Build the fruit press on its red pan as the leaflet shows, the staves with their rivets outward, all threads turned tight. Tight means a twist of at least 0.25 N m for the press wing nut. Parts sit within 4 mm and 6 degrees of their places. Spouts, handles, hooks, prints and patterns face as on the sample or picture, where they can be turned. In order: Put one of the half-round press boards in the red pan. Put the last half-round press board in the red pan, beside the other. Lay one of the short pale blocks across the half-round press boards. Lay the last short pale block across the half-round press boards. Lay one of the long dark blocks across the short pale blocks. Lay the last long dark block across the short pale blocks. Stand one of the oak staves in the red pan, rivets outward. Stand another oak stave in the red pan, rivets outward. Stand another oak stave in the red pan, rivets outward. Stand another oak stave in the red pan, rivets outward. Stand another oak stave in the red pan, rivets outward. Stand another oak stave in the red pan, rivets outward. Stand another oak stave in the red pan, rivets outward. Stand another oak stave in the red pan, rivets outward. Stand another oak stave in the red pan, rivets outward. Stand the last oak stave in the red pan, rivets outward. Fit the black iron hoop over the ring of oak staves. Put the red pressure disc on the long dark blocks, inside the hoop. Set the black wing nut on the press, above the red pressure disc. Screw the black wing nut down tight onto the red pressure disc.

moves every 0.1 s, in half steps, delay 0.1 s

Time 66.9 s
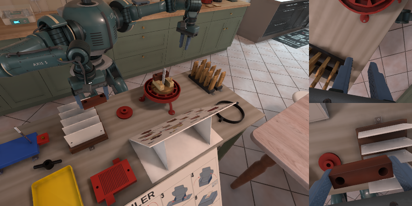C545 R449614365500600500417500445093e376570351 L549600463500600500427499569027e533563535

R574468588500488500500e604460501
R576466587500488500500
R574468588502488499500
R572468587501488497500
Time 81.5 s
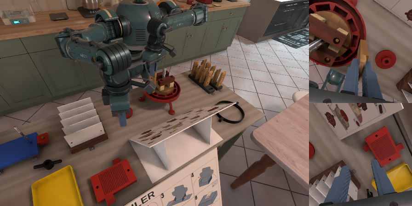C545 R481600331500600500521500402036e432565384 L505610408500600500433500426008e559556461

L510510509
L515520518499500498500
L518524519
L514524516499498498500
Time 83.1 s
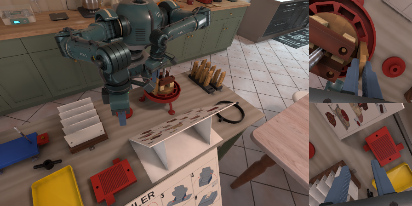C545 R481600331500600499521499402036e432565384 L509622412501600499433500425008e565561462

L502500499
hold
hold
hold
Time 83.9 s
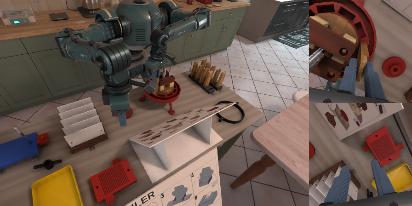C545 R482600331500600500521500402036e432565384 L509622412501600499433500425018e565561462

L499498498
L499480498
L501456502500502500500
L508434510500508500500
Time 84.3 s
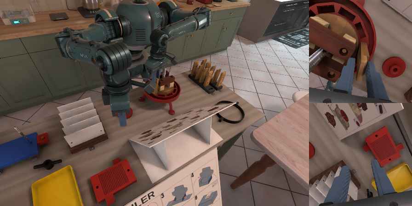C545 R482600331500600500521500402036e432565384 L509621412501600500433500425020e565560462

L521424522500516500507
L542436544500530500500
L559458564500544500500e568480552
L573480578500554500500e583492566
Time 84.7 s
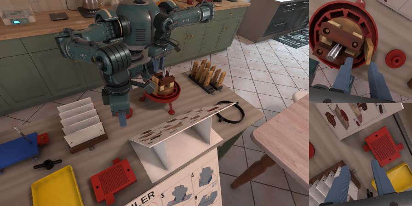C545 R481600331500600500521500402036e432565384 L513607417501600499425500434027e570554467

L577496585500558500500e588508572
L579512584502558499500e585522576
L579520584502558499500e581528581
L577528583503558501500e573534584
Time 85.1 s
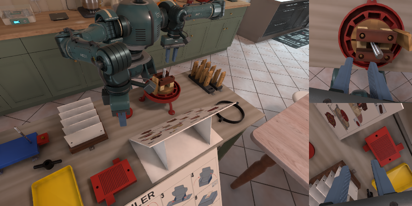C545 R482600331500600500521500402036e432565384 L530605433501600499405501469027e588555482

L577532583503558501500e567538591
L577534585500556500500e560542602
L577532585500556500500e550538608
L577530583500558500500
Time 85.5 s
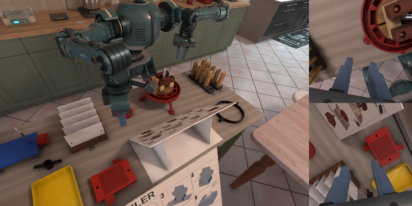C545 R482600331500600500521500402036e432565384 L546611450500600499401500511027e602562501

L576530581500558500500
L576532581500556500500
L575532584502556499500
L577532585502558499500
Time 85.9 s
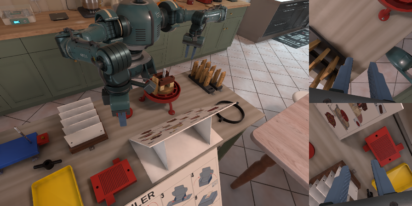C545 R482600331500600500521500402036e432565384 L563617467500600499413500550027e610571526

L574530582500556500500
L567532574500550500500
L556536561499542498500
L535540538499528498500
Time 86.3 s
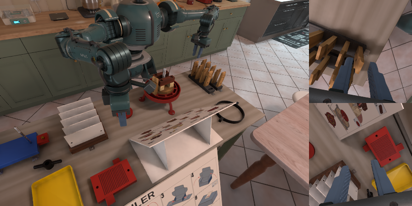C545 R482600331500600500521500402036e432565384 L578624484499600500439500579027e606577554

L517540517500514500500
L506526504
hold
L500500500
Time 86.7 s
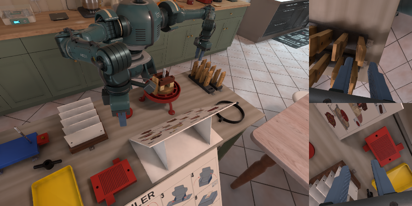C545 R482600331500600500521500402036e432565384 L583631489499600500451500587027e603580562

L500500500
L500504500
L496520499501500497500
L492536501501500496500
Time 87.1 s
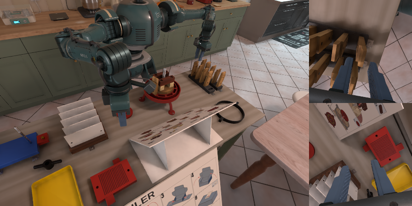C545 R482600331500600500521500402036e432565384 L583632489500600500450500587027e603580562

L494544500
L498540501
L500526500
hold
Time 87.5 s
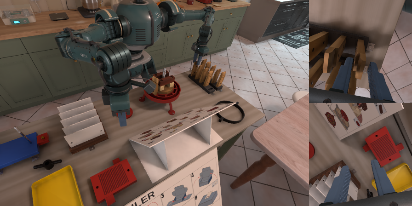C545 R482600331500600500521500402036e432565384 L582640489501600500450501587027e604582561

hold
L500500500499500498473
hold
hold
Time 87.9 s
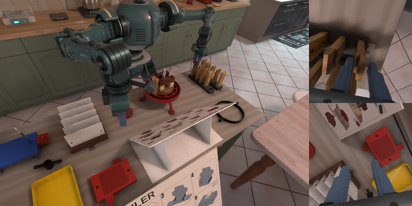C545 R482600331500600500521500402036e432565384 L582641489502600499450502587021e604582561

hold
hold
hold
L500496500
L500478500
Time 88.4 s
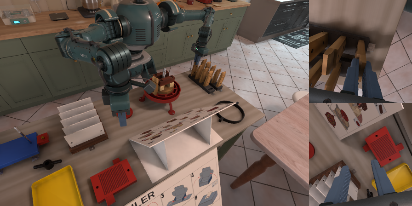C545 R482600331500600500521500402036e432565384 L582641489502600499450502587008e604582561

L499456496
Re500500500 L493428488501502502500e505478485
L490404478501504502500e513468470
L484394468501506502500
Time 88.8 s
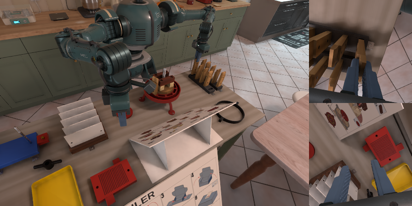C545 R482600331500600500521500402036e432565384 L582632488502600500451501587008e604580560

L478398457500508500500
L470410441500510500500
L463428426501512502500
L453448413501516502500
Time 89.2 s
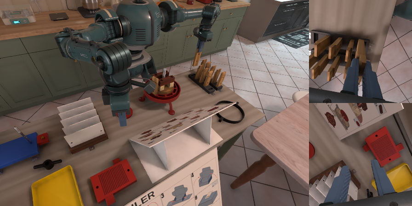C545 R482600331500600500521500402036e432565384 L577611479502600500456501590008e608572546

L448466404498518501500
L446476403498518501500e489468383
L445478401498518501500
L445478401498518501500
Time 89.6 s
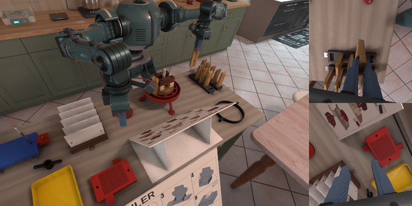C545 R482600331500600500521500402036e432565384 L567602461501600500467500594008e608565521

L447478400498518501500
L447478400498518501500
L446480403498518501500e449480406
L445482401498518501500e439478407
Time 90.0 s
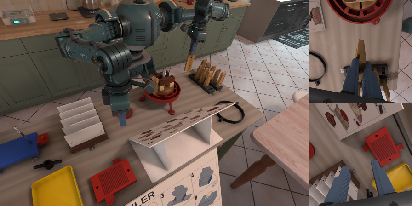C545 R482600331500600500521500402036e432565384 L555598440501600500479500598008e600561497

L443490401498518501500e435486413
L441506407498518501500e432498418
L438524410498518501500e430508423
L436538417500518500500e427516428
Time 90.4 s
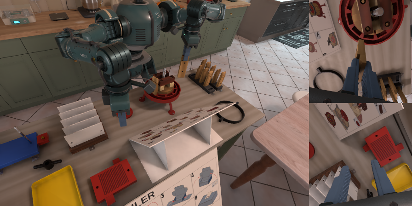C545 R482600331500600500521500402036e432565384 L542596420501600500493500600008e586558478

L433546422498516501500e428522437
L430548436498516501500e429522445
L432546454498514501500
L449540476498510501500
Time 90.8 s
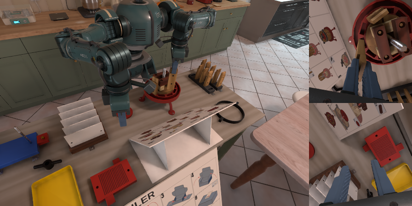C545 R482600331500600500521500402036e432565384 L527604404501600501505499600008e570562465

L469532492498506501500
L487518498
hold
hold
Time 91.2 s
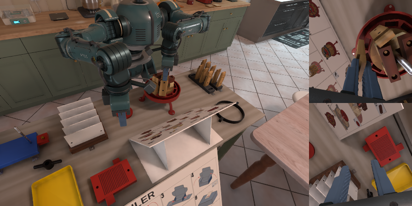C545 R482600331500600500521500402036e432565384 L519611401500600500510500599008e565565461

hold
hold
L499506515499500498500
L497514527
L498520529501500496500
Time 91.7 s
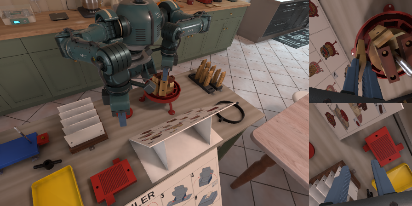C545 R482600331500600500521500402036e432565384 L519612403501600499510501599008e565565461

L497522522
L498522513499500498500
L500524506
L503528501
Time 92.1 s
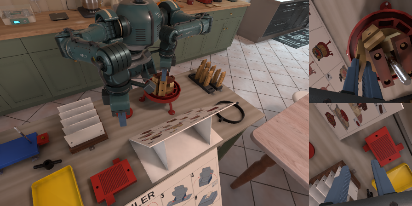C545 R482600331500600500521500402036e432565384 L519616407503600499510501599008e569567463

L500530500
L501534502502500499500
L501538502
L503534501
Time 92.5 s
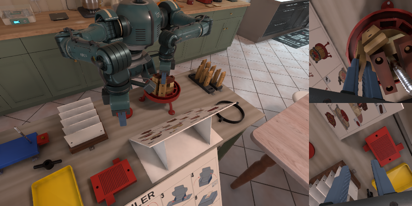C545 R482600331500600500521500402036e432565384 L519621407503600498510502599008e569570463

L503528501e499508498
L503530501e499508498
L503528501e499508498
L503516501
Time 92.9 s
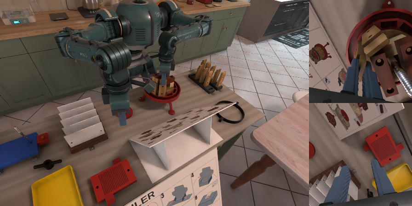C545 R481600331500600499521499402036e432565384 L519622407503600498510502599008e570570463

L503504501
L503502501
L503500501
hold
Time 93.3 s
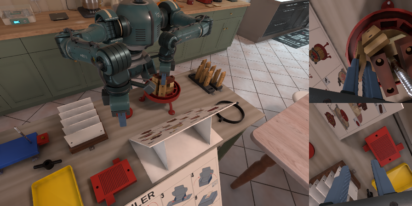C545 R481600331500600500521500402036e432565384 L519622407502600498511501599008e570570463

hold
L501500502502500499512
hold
hold
hold
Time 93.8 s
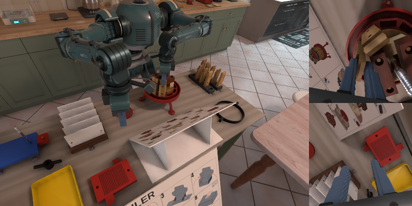C545 R482600331500600500521500402036e432565384 L519622407502600499511501599018e570570463

L499496498
L499478498
L503456501
L509442507500498500500
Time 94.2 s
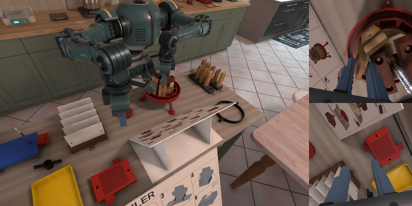C545 R482600331500600500521500402036e432565384 L519620407503600499510501599020e569569463

L522440513500496500500
L545460530500490500500
L570482547500484500500e567488550
L589504559501480502500e583500566
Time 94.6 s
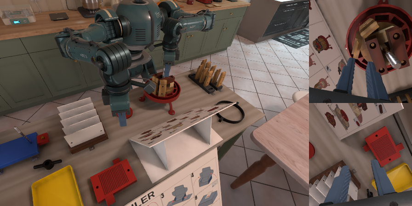C545 R481600331500600500521500402036e432565384 L523609410503600499507501600020e573564466

L597516563501478502500e585508576
L596522565501478502500
L597522567502478499500
L596520565502480499500
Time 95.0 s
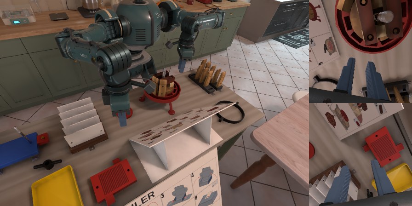C545 R482600331500600500521500402036e432565384 L544611423502600499491501600020e591565481

L598522565502480499500
L598522565501478502500e547514596
L598522566501478502500e541512600
L597520567500478500500
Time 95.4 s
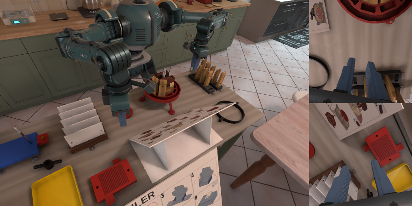C545 R482600331500600500521500402036e432565384 L564616436501600499476501597020e604569501

L596522565502478499500
L598522565503478501500
L596524565503480501500
L582530557500482500500
